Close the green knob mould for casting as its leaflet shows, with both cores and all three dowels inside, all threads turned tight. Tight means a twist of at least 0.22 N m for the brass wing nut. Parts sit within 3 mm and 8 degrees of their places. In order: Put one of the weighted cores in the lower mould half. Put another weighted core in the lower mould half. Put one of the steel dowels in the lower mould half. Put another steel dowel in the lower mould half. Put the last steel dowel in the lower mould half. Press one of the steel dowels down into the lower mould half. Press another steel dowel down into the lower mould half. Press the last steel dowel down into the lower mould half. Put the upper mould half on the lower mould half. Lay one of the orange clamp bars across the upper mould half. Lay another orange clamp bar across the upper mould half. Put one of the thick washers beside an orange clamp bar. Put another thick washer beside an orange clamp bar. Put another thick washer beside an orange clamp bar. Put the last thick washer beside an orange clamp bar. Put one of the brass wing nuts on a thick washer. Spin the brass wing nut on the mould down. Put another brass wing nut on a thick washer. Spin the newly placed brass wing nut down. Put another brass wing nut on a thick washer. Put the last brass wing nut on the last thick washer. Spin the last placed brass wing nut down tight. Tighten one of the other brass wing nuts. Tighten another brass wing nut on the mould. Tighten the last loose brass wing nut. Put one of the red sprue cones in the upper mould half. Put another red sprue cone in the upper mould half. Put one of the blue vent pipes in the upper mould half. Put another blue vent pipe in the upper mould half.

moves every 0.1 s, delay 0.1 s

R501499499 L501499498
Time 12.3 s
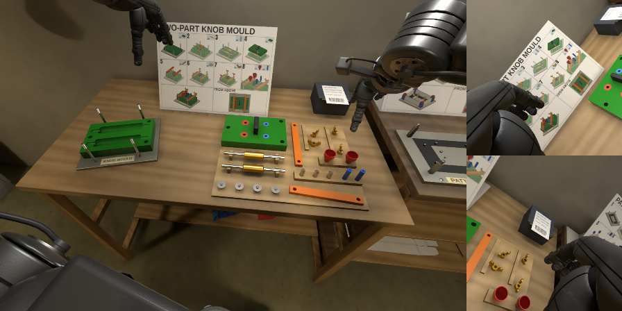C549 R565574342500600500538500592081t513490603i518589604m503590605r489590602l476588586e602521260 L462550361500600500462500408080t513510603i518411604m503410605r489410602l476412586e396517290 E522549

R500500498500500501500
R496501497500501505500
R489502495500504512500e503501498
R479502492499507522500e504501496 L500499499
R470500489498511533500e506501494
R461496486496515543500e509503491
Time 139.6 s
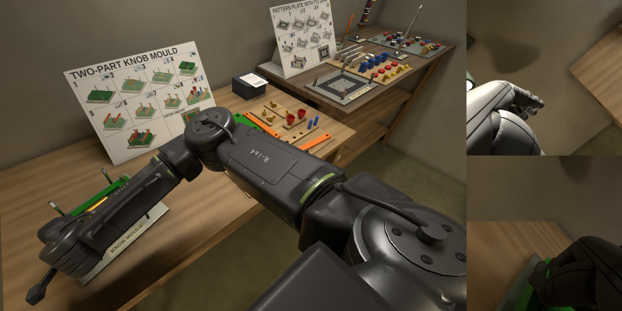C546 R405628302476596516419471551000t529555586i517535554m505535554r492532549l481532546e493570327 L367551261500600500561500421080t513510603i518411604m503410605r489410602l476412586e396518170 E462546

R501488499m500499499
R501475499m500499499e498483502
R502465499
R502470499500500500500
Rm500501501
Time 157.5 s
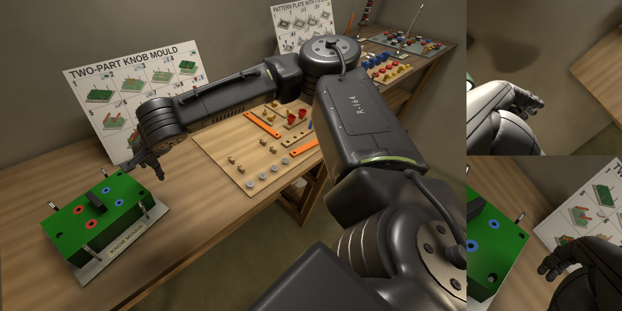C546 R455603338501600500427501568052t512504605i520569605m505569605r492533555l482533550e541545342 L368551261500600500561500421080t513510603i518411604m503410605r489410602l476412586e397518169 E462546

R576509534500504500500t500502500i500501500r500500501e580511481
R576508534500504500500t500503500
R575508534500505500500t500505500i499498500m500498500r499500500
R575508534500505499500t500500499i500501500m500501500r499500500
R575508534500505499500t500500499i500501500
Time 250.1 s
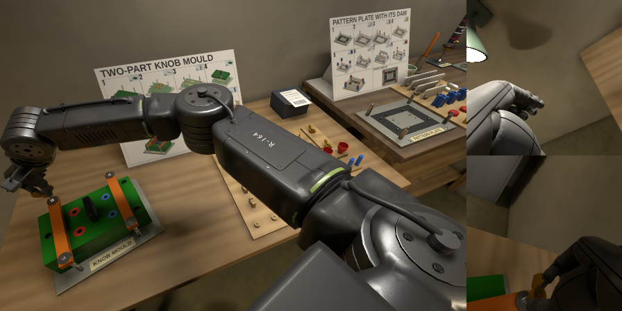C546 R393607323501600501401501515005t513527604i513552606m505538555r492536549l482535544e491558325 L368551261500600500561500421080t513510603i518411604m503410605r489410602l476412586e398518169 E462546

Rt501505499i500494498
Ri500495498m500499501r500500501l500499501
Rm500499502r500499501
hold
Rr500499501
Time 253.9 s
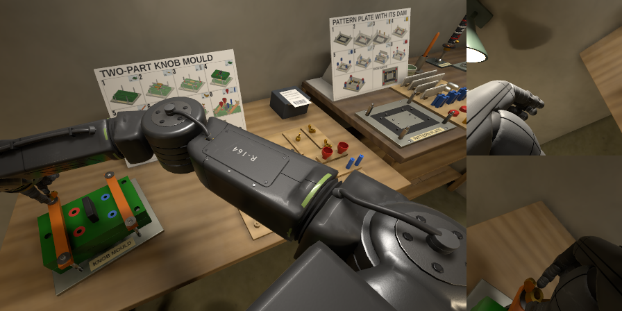C546 R392610323500600499445501583010t512523605i513554606m506537555r492536549l481535544e481559316 L368551261500600500561500421080t513510603i518411604m503410605r489410602l476412586e398518169 E462546

R508499498t500489500m500500505r499500503l501498504
R520499496m500500505r500500502l500499503e511494514
R528499491e516491519
R529499485r500500502l500500501e515491517
R519499478
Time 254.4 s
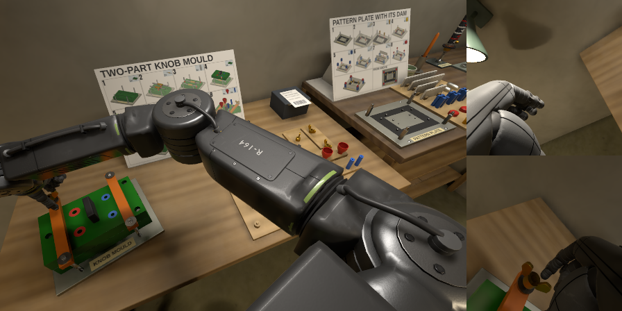C546 R398611322500600499445500583028t512511605i513567606m506536562r492535553l481534548e484557319 L368551261500600500561500421080t513510603i518411604m503410605r489410602l476412586e398518169 E462546

R505500473l501500501
R490500475r500499501
R478499483i500495500
R474499496i501495500l500499501
R476500510r500499501
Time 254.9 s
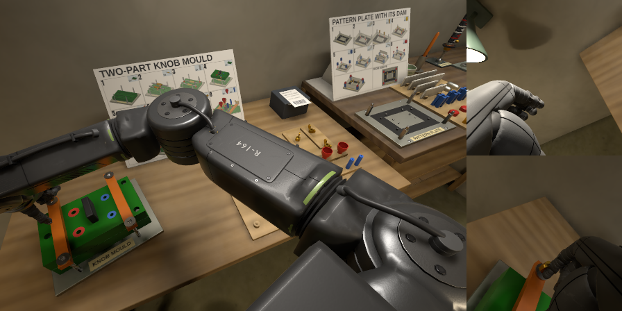C546 R396610314500600499445501584029t512510605i511568605m506536562r492535555l482533549e482557318 L368551261500600500561500421080t513510603i518411604m503410605r489410602l476412586e397518169 E462546

R486501521i502499500
R500501529i501502500
R515500525i501504500
R527499515i500505500e521494524
R529499499
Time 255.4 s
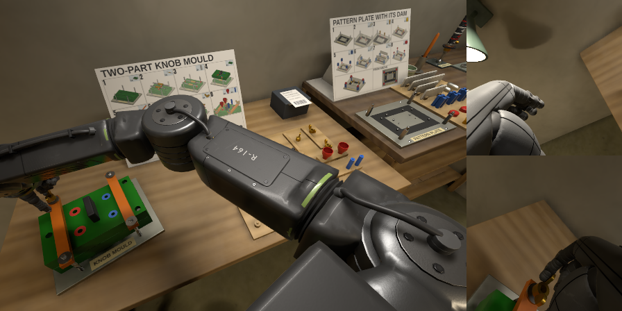C546 R394611322500600499445501583027t512511605i514564605m506537562r492534556l482532550e481558316 L368551261500600500561500421080t513510603i518411604m503410605r489410602l476412586e398518170 E462546

R526499485i498504500
R514499475
R499499472i498497500
R485499477i499494500
R475500487i501493500
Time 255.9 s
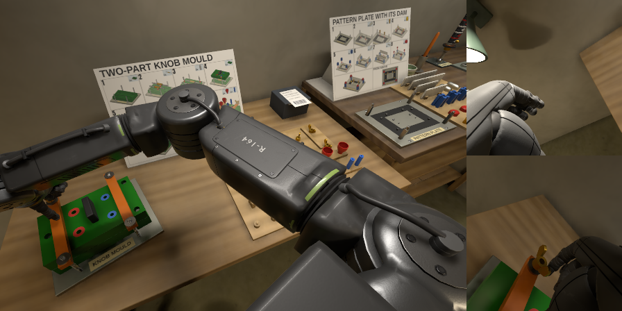C546 R400611316500600499445500583032t512511605i511574605m506537562r492534556l482532550e485556321 L368551261500600500561500421080t513510603i518411604m503410605r489410602l476412586e397518169 E462546

R474500501i502494500
R478500515i502496500
R491501525i502499500
R506501529i501503500
R520500522e517495520
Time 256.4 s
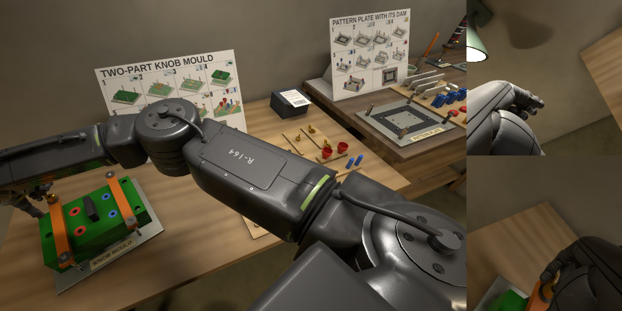C546 R391611317501600499445501583026t512511605i513562605m506537562r492534556l482532550e479558314 L368551261500600500561500421080t513510603i518411604m503410605r489410602l476412586e398518170 E462546

R529499509i500505501e522494524
R529499494i499505501e517493519
R522499480i499503500
R508499473
R493499472i499497500
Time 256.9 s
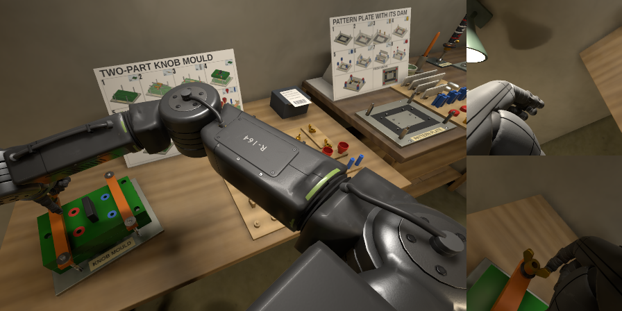C546 R400611320500600499445500583031t512511605i514572606m506537562r492534556l482532550e486556321 L368550261500600500561500421080t513510603i518411604m503410605r489410602l476412586e398518169 E462546

R481500480i499494500
R474500492i501493500
R474500506500499500500i502495500
R481500520i502498500
R496500527
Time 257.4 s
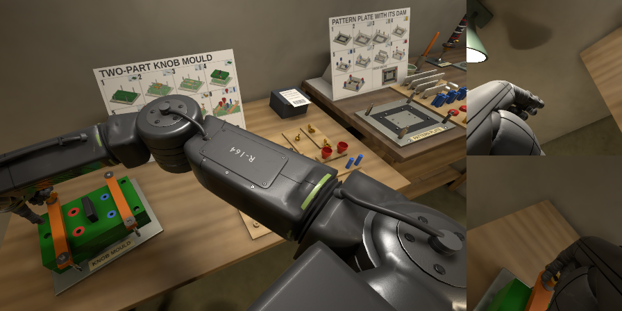C546 R393611314500600499445501584027t512510605i512564605m506537562r492534556l482532550e479557315 L368550261500600500561500421080t513510603i518411604m503410605r489410602l476412586e397518169 E462546

R512500527i501504500
R525500518i500504500
R530499504i500505501e521493523
R527499489
R517499477i499501500
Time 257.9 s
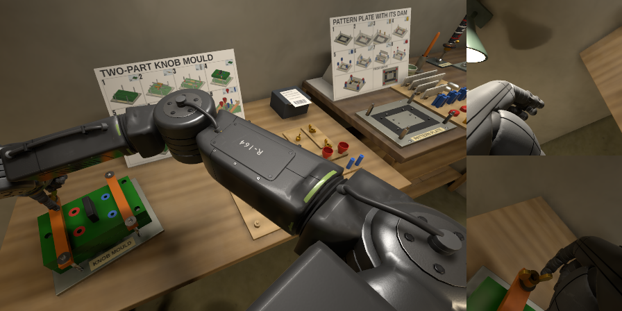C546 R398611322500600500445500583030t512511605i514570606m506537562r492534556l482532550e484558320 L368551261500600500561500421080t513510603i518411604m503410605r489410602l476412586e398518169 E462546

R503500472
R488500474i499495500
R478500484i500493500
R473499497i502493500
R475500511i502496500
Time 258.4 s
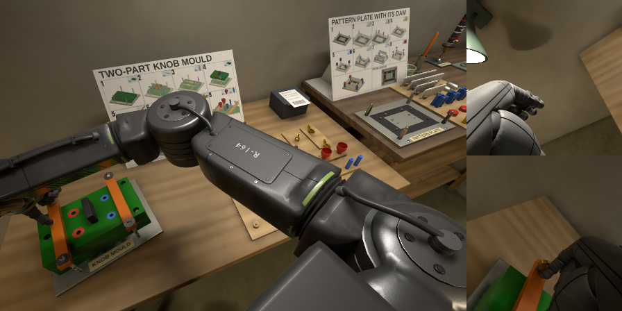C546 R396612313500600500445501584029t512511605i511568605m506537562r492534556l482532550e482557317 L368551261500600500561500421080t513510603i518411604m503410605r489410602l476412586e397518169 E462546

R486500523i502500500
R502501527i501503500
R518500524i500505500
R527499513i500505500e519492523
R530499498i499505500e518485519
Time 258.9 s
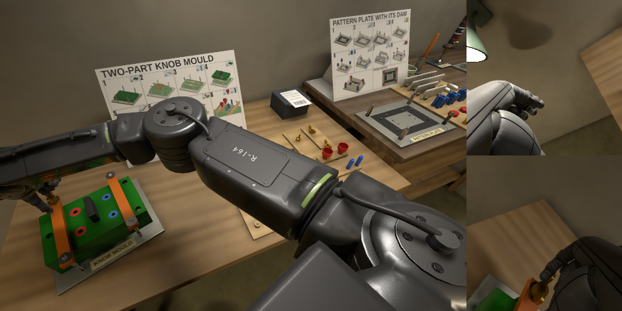C546 R394612322500600499445501583028t512511605i514565605m506537562r492534556l482532550e481559316 L368551261500600500561500421080t513510603i518411604m503410605r489410602l476412586e398518169 E462546

R524499490i499503500e512482512
R513499489e503488503
R504499493i499497500e497492497
Ri499495500
Ri500493500
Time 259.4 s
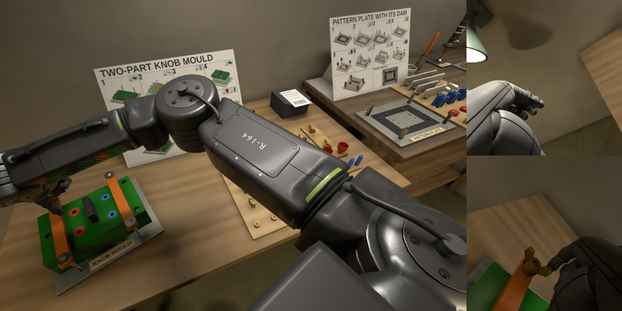C546 R400612319500600500445500583032t512511605i512573605m506537562r492534556l482532550e486553321 L368551261500600500561500421080t513510603i518411604m503410605r489410602l476412586e398518169 E462546

Ri500492500
Ri501491500
hold
Ri501492500
Ri501492500
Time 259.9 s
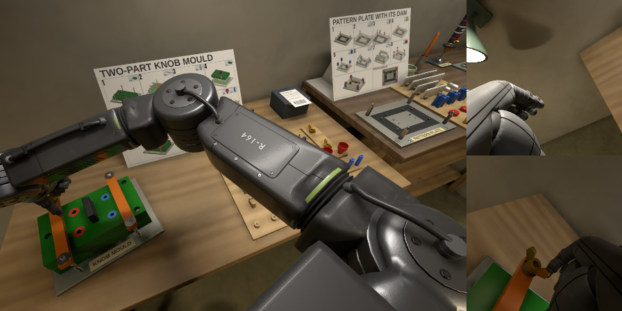C546 R400612319500600499445501584030t512510605i512570605m506537562r492534556l482532550e486552321 L368551261500600500561500421080t513510603i518411604m503410605r489410602l476412586e398518169 E462546

hold
Ri501493500
hold
hold
hold
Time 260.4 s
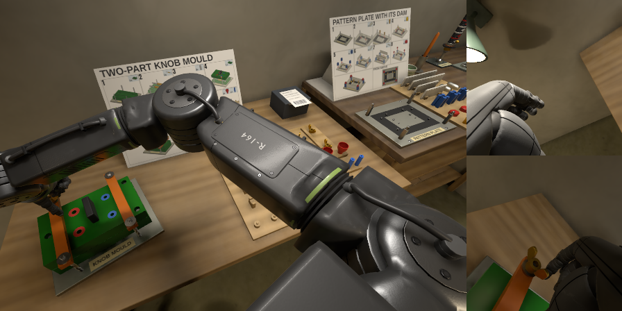C546 R400612319500600499445501584029t512511605i512567606m506537562r492534556l482532550e486552321 L368551261500600500561500421080t513510603i518411604m503410605r489410602l476412586e398518169 E462546

R501498501t500501500i500496500
R501496502501500500500t501506499i501493499m500500499r500500499l500500499
R501491502t501507499i501492499m500500497r500500497l501500498e499492498
R503484502t500501500i500500499m500500501r500501500l501500500e502487500
R512474505500497500500i500502500r500500501l500500501e511475507
